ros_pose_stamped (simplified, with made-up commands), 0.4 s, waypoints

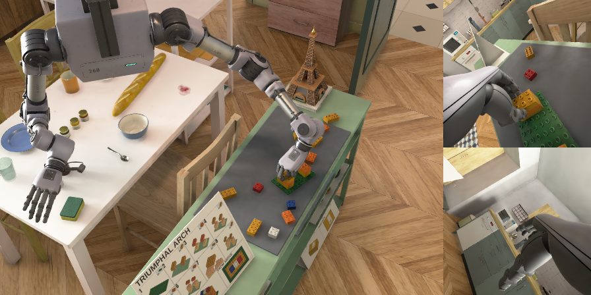R 454 -291 1103, 54 -45 -71, 79 -1 61, 96, tips 15 -12 123, 26 105 124, 5 106 125, -16 106 122, -40 102 103. L 308 565 863, -2 0 -100, -44 90 1, 25, tips 15 -25 124, 22 -65 126, 5 -65 124, -12 -43 56, -28 -40 51. Base. Camera 1492 53 2356, -67 15 -72, 24 97 -3
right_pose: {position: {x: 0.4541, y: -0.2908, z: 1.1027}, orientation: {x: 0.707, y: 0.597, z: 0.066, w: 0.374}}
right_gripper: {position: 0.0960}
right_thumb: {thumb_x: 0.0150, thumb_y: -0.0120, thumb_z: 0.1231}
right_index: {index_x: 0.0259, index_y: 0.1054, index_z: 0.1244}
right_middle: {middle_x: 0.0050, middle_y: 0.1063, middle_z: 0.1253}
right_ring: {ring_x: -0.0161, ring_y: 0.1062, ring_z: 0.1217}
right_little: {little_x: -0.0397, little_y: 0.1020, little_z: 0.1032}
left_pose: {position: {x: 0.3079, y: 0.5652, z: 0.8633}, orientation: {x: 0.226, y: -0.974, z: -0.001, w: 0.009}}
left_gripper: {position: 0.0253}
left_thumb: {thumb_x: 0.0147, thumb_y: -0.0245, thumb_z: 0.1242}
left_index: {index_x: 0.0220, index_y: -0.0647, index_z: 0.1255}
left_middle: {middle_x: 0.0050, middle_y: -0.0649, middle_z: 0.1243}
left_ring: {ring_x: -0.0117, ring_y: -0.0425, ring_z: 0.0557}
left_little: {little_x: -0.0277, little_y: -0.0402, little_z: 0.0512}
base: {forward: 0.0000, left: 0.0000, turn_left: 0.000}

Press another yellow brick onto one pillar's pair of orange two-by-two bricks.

right_pose: {position: {x: 0.4537, y: -0.2911, z: 1.1035}, orientation: {x: 0.707, y: 0.597, z: 0.066, w: 0.374}}
left_pose: {position: {x: 0.3079, y: 0.5653, z: 0.8683}, orientation: {x: 0.225, y: -0.974, z: -0.001, w: 0.009}}
left_gripper: {position: 0.0275}
left_thumb: {thumb_x: 0.0149, thumb_y: -0.0237, thumb_z: 0.1241}
left_index: {index_x: 0.0221, index_y: -0.0665, index_z: 0.1255}
left_middle: {middle_x: 0.0050, middle_y: -0.0660, middle_z: 0.1243}
left_ring: {ring_x: -0.0116, ring_y: -0.0426, ring_z: 0.0556}
left_little: {little_x: -0.0274, little_y: -0.0395, little_z: 0.0508}
base: {forward: -0.0001, left: 0.0003, turn_left: 0.000}
